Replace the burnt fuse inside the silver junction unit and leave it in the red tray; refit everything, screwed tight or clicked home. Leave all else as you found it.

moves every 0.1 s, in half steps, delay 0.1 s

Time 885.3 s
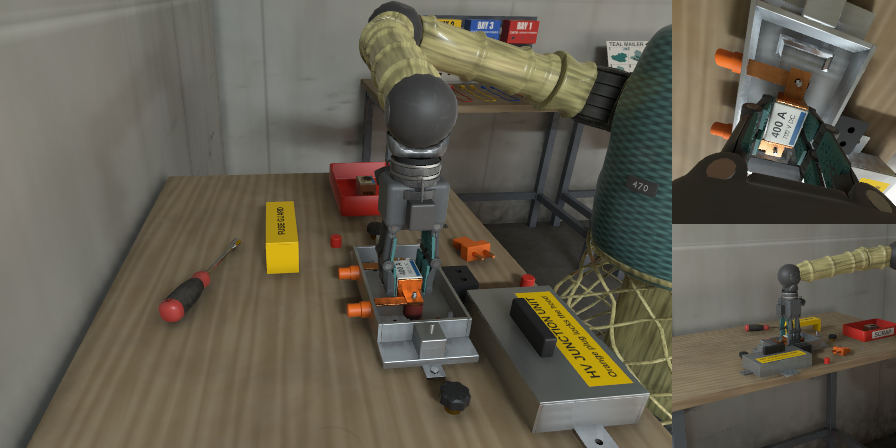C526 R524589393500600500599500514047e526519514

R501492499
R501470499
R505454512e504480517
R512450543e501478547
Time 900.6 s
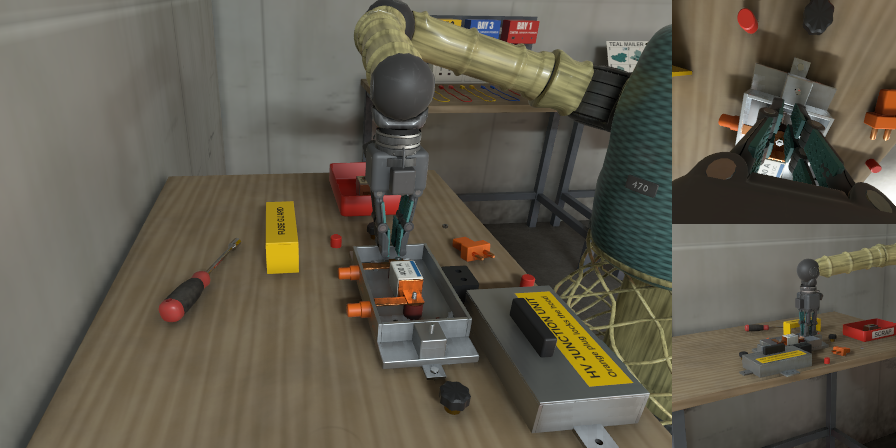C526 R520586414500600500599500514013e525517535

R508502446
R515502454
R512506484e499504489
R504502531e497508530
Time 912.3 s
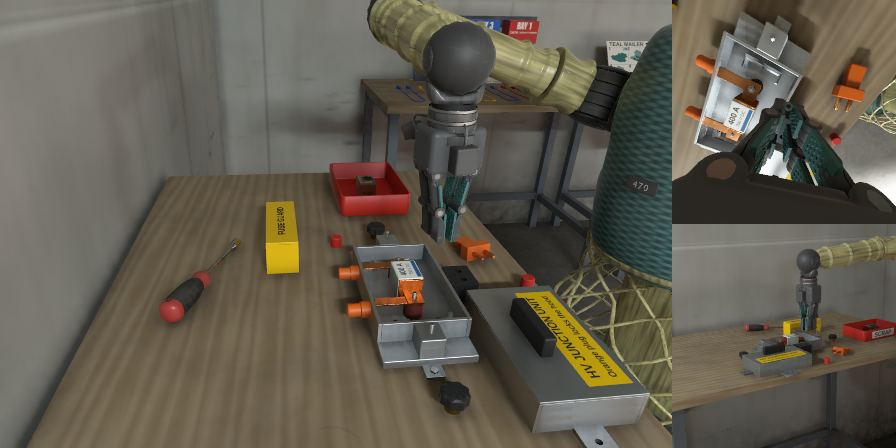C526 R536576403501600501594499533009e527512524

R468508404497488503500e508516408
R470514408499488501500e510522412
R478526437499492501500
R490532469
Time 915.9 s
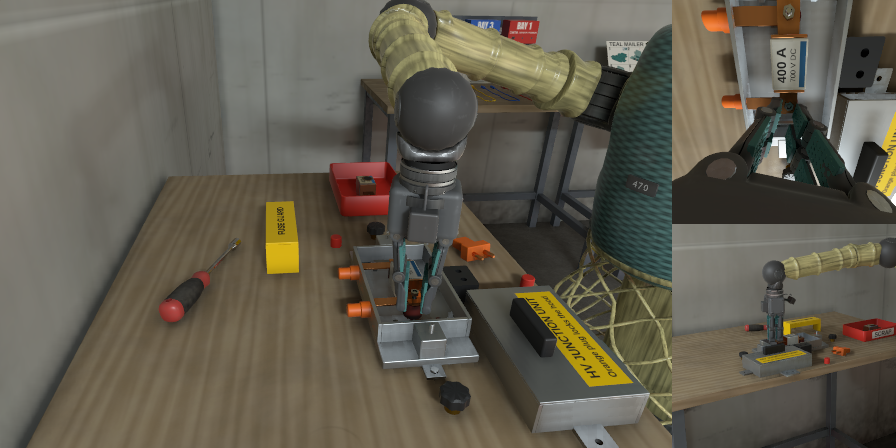C526 R525585378499600500599501485017e530516498

R507500501500460500500
R506500500500462500496
R504498498500476500500
hold
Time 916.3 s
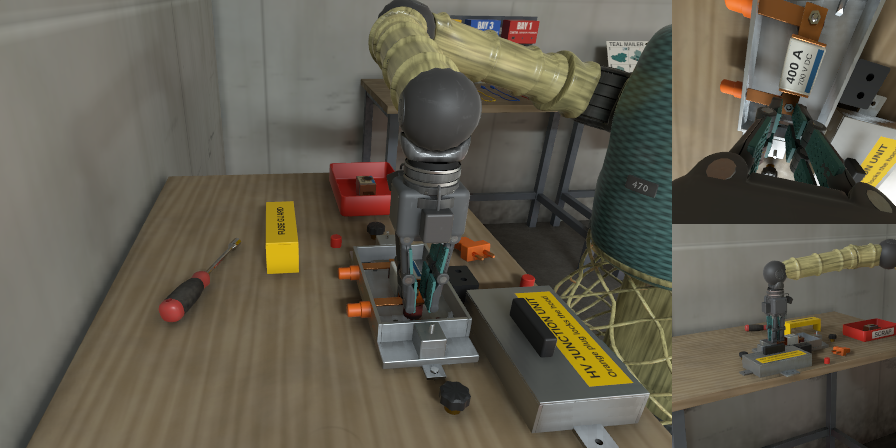C526 R526585378499600500599501512013e529517499

hold
R500500497e497510500
R500504482
R500508467
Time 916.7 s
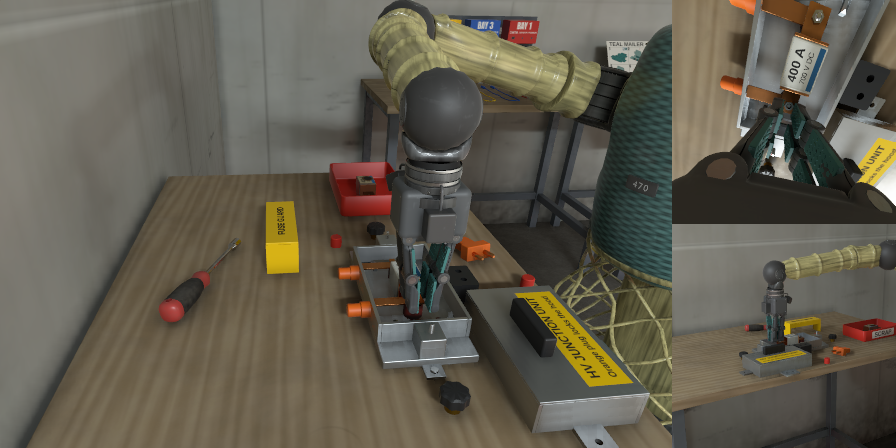C526 R526585377500600500599500514013e529518499

R506506473
R510500495
R506496532
R496498553e486498552
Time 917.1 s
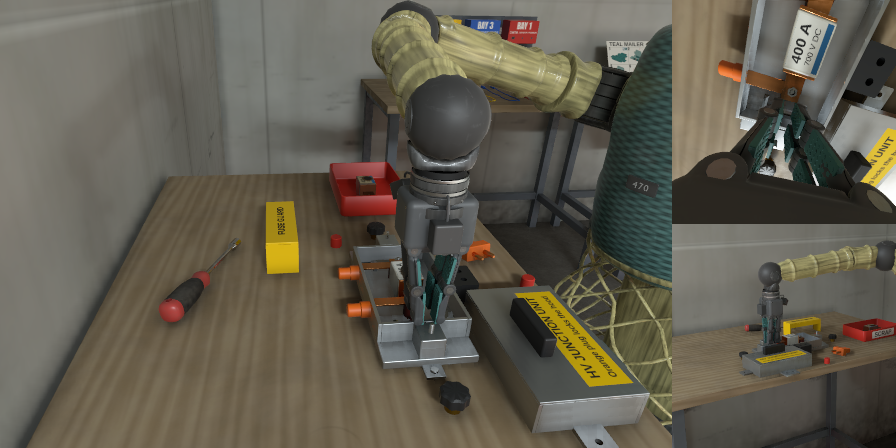C526 R528586374500600500599500514013e530518494

R488500540
R491500513
R497502470
R504502445
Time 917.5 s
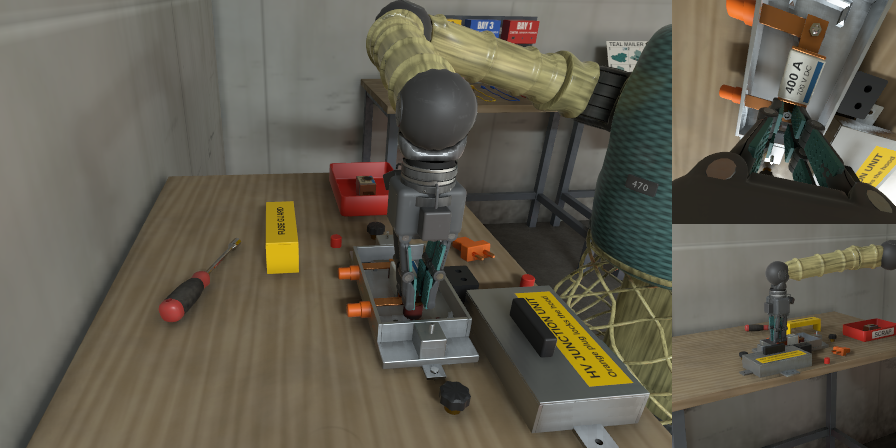C526 R526586380500600500599500514014e528518501

R509500457e511506458
R512496489
R506496532
R496498553
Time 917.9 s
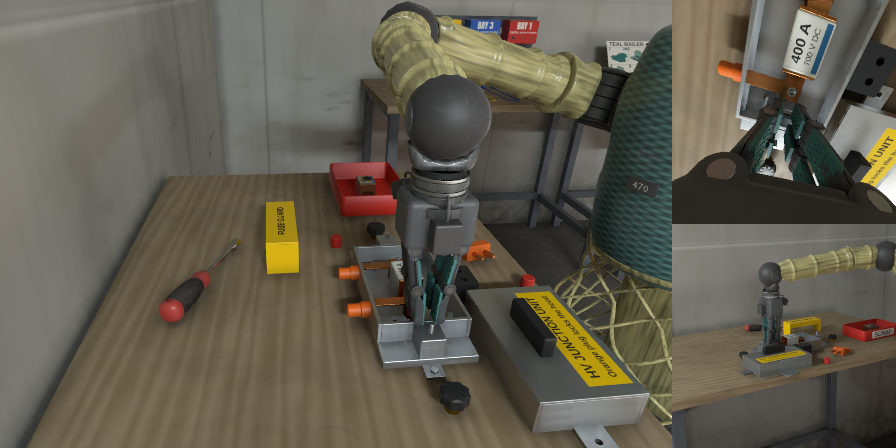C526 R527586374500600500599500513013e530518494

R488502540
R489502512e495508509
R496502469e504512471
R504502447e511510448
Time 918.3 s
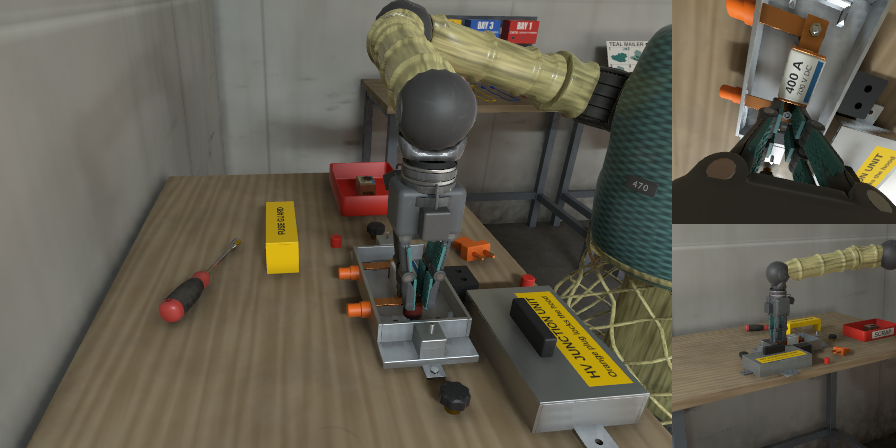C526 R526586380500600500599500514014e528518501

R508500459
R512496489500500500500
R507496528
R497500551
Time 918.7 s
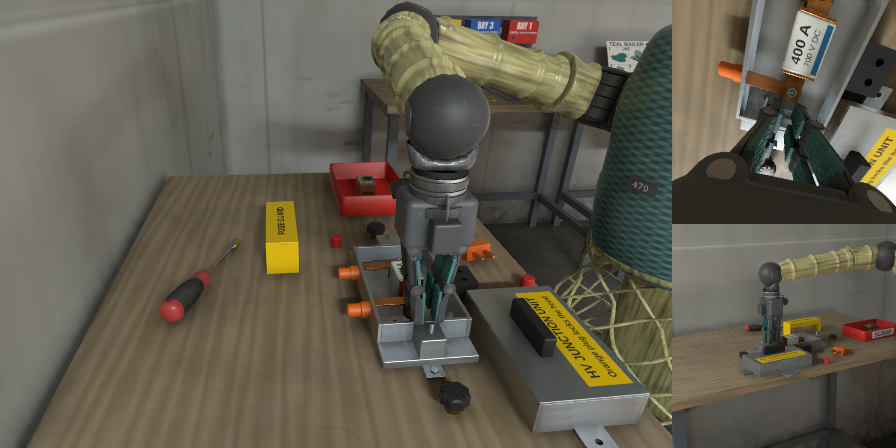C526 R528586374500600500599500513013e530518494

R488502540
R491500513
R497500470e504510471
R503502446e510514447
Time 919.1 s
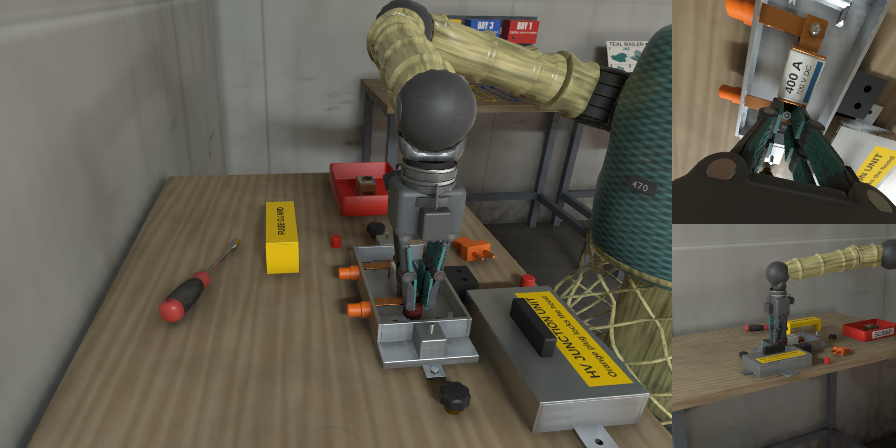C526 R526586380500600500599500514014e529517501

R509500457
R512498489
R507494531
R496498553
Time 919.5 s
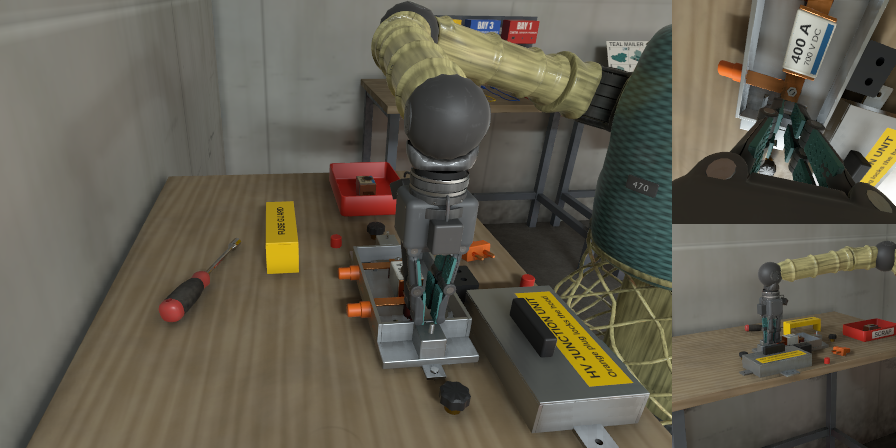C526 R528586374500600500599500513013e530518494

R488502540e489502539
R491500513
R497502470
R504504445
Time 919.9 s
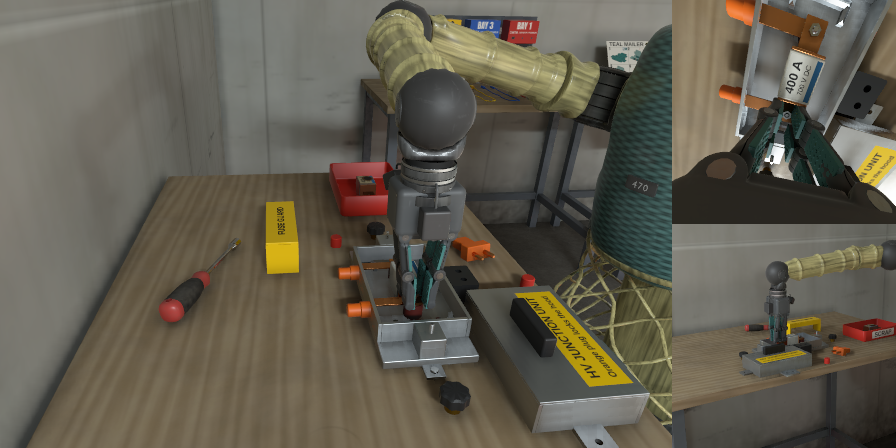C526 R526586380500600500599500514014e528518501

R509500457e509508460
R512496489e501504493
R504496531
R496500553
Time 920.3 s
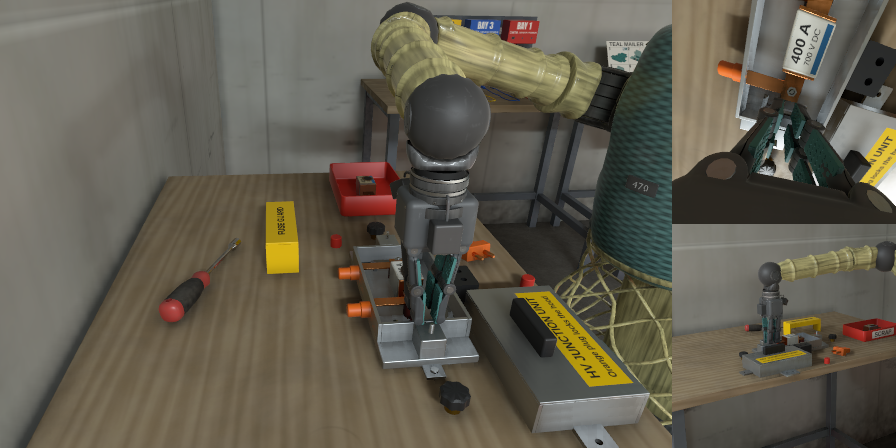C526 R527586374500600500599500513013e530519494

R489502539
R489502512
R496502472e504510471
R503502446e511512448
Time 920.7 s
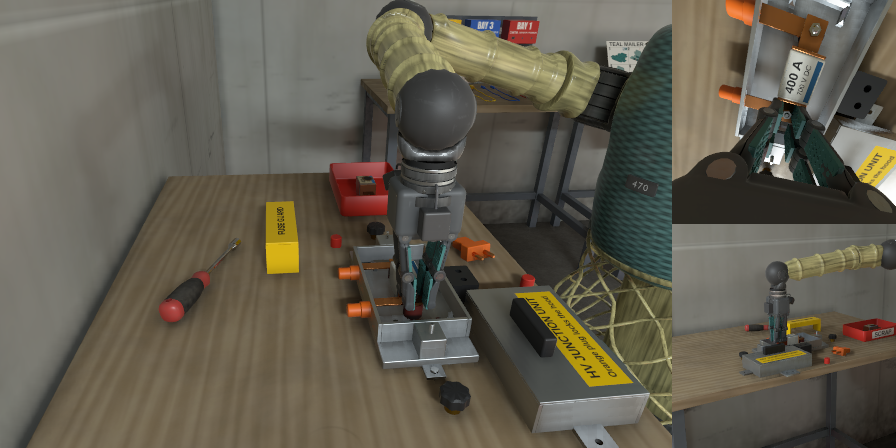C526 R526586380500600500599500514014e528517501

R509500457
R512496489
R507496531
R496500553e486496552
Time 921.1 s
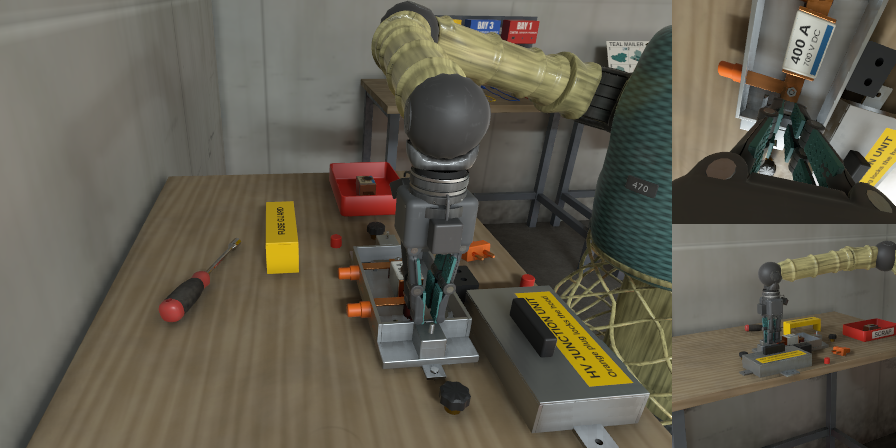C526 R528586374500600500599500513013e530518494

R488502540
R489500512
R496502469
R506502446e513508447
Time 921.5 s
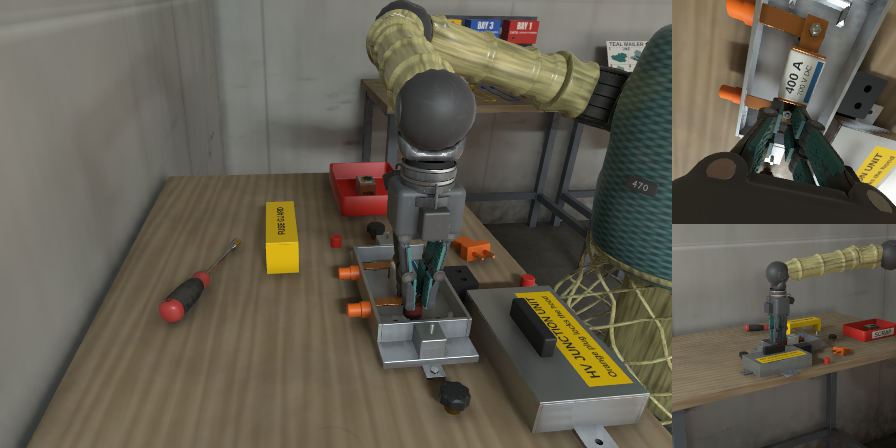C526 R526586380500600500599500514014e528518501

R508500459
R512496489
R506494529
R497500551
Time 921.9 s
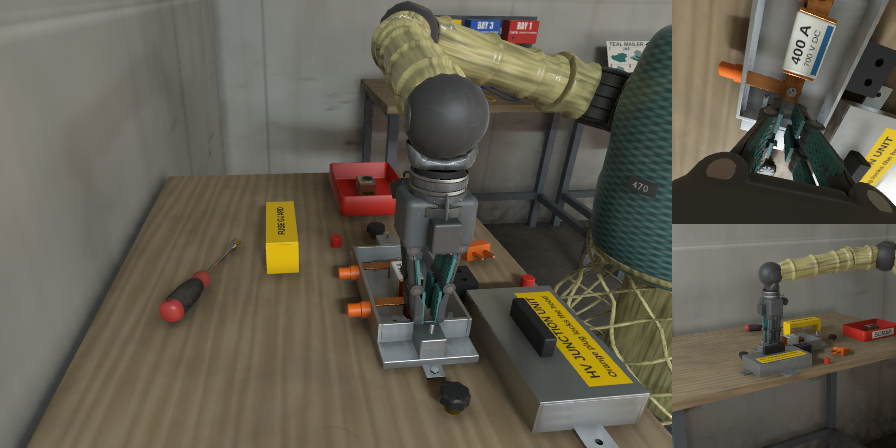C526 R528585374500600500599500513013e530518494

R488504540e488504540
R488508511
R494506471
R503502446
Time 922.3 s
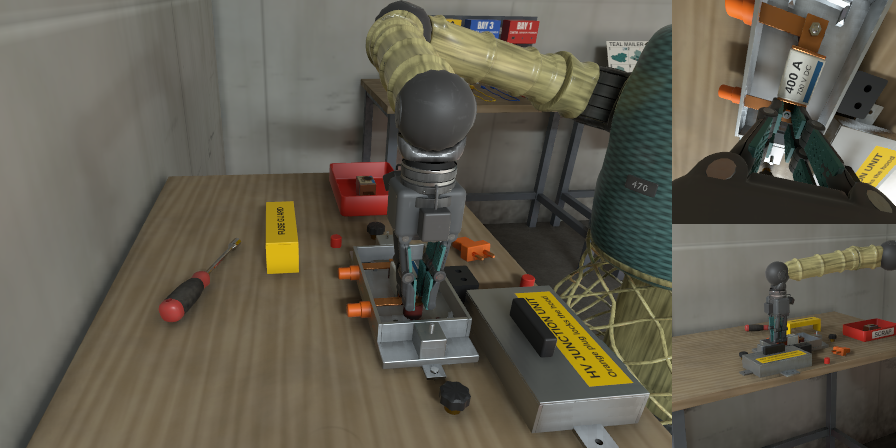C526 R526586380500600500599500514014e528518501

R509498457
R513496485e504502487
hold
hold
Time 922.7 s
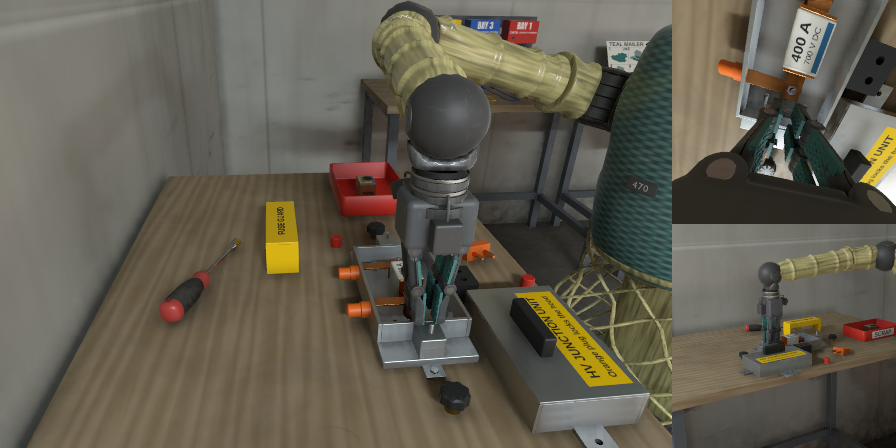C526 R528586373500600500599500513013e530518494

R501500499
hold
R500498506
R497500530
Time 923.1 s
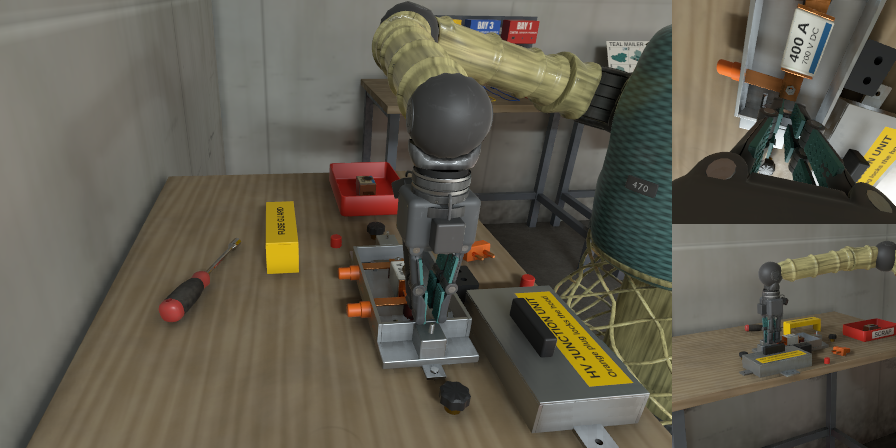C526 R528586373500600500599500513013e530518494

R493502550
R487500542
R491500513e495508509
R497502470e504510471
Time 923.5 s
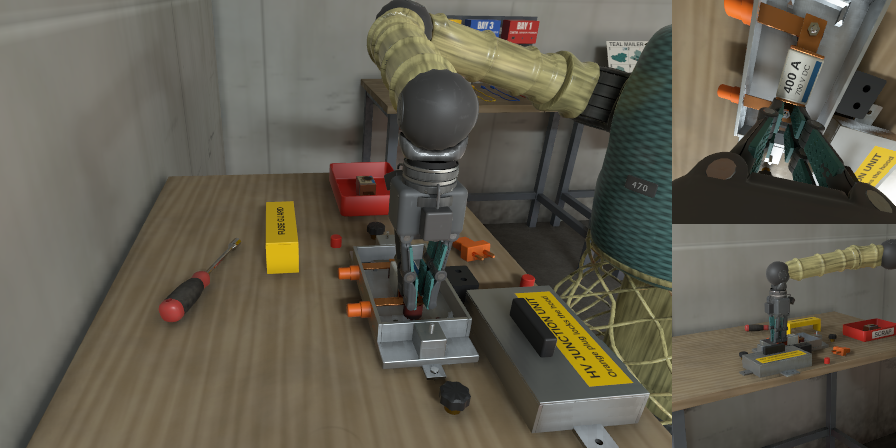C526 R526586381500600499599500514013e529517501

R503502446e513508447
R509500460
R512496489
R506496529
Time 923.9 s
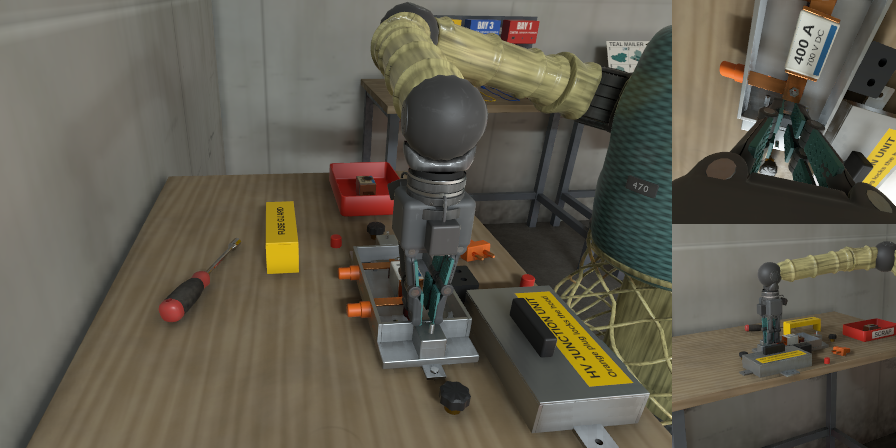C526 R527586373500600500599500513013e530519494

R497500551
R488502540e488502540
R486504512
R494506471
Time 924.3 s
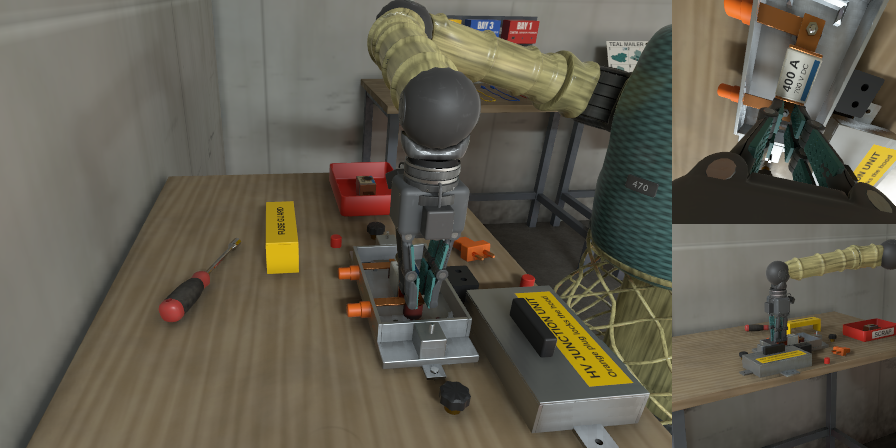C526 R526586381500600500599500514013e528517501

R506504446
R511504458
R514502488e503502494
R506496529e490502532
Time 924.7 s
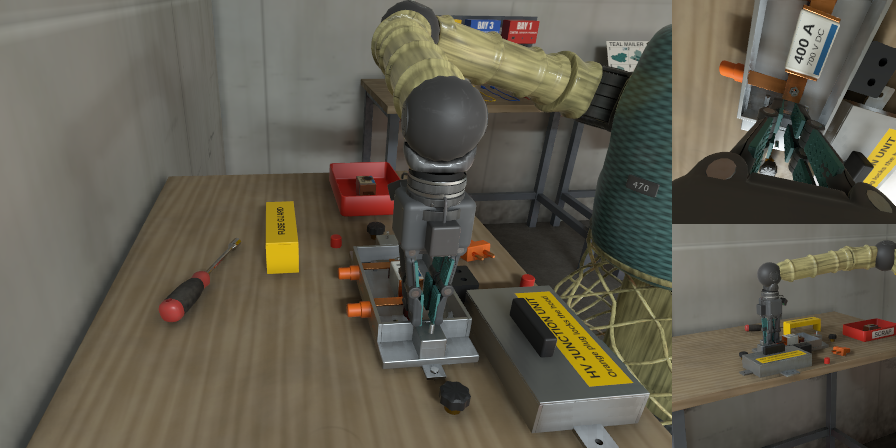C526 R527586373500600501599500513013e530518494

R496498553e486498555
R488500540e491496540
R486506512e496506510
R494504471e506508470
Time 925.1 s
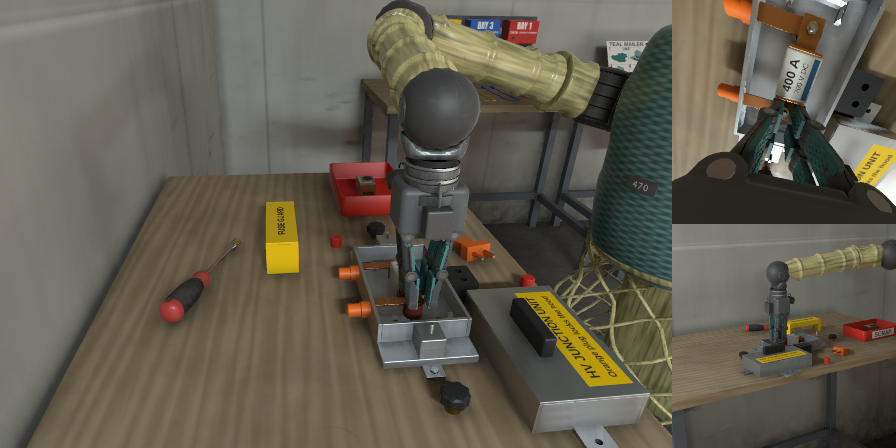C526 R526586381500600500599500514013e528518501

R504502447e513506447
R509500457
R512500489
R506496529
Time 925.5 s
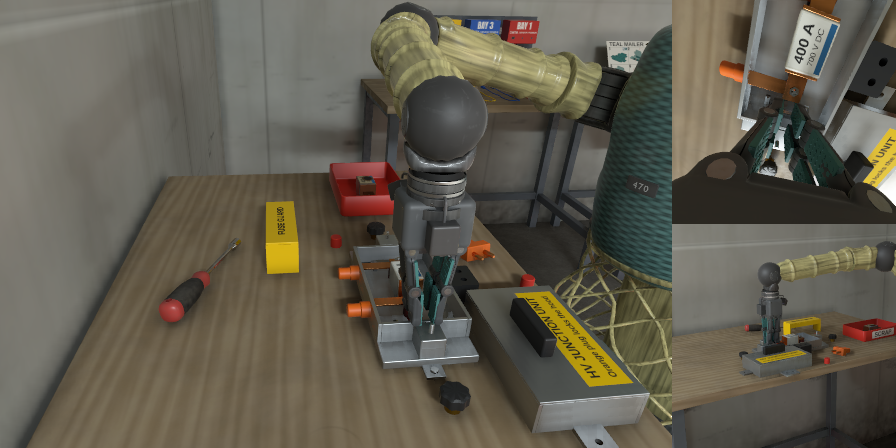C526 R527586373500600500599500513013e530519494

R496498553e486498552
R488500540
R486504525
R493504475
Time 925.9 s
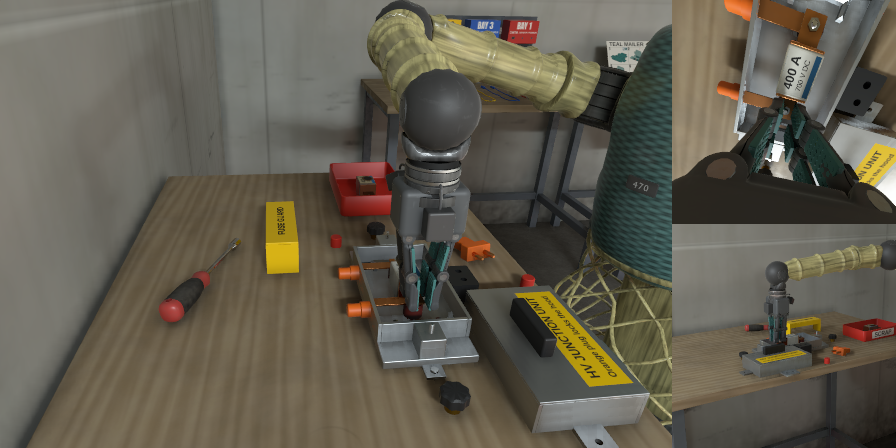C526 R526586381500600499599500514013e528518501

R504502445
R510500456
R512500487e502504489
R506496529e490502532
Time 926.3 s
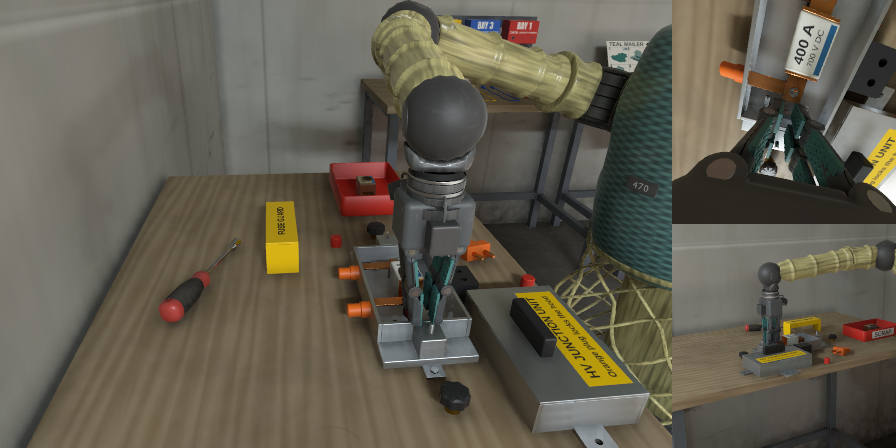C526 R527586373500600501599500513013e530518494

R496498553e486498555
R488500540
R484504529
R490506491
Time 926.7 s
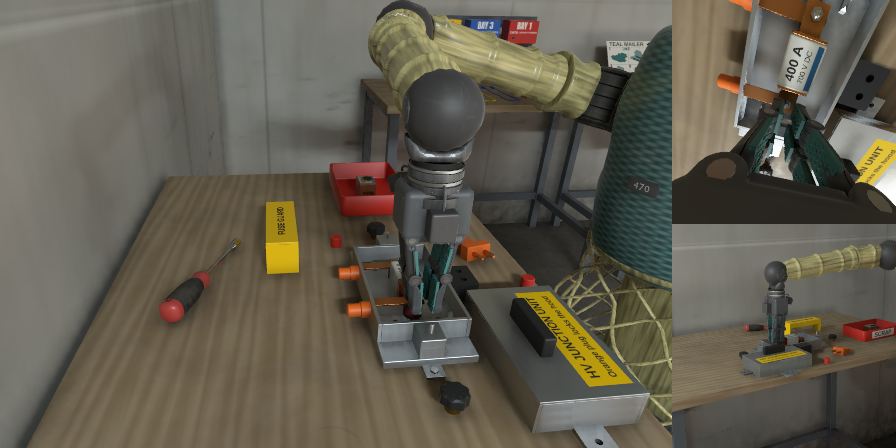C526 R527585379500600499599501514013e528518500

R503504449
R512502451
R512500484e503502484
R504496528e492502527
